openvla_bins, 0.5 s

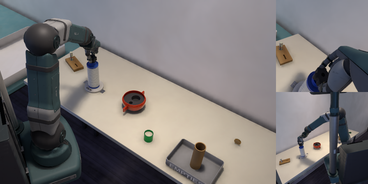R -232 -170 1453, -25 64 73, 50 -56 66, 16, tips -3 26 121, 17 69 125, 7 45 63. Base. Camera 1050, 4 -74 -67

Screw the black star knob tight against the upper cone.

128 128 128 128 128 128 65 126 121 128 128 135 129 128 128 128 128 128 128
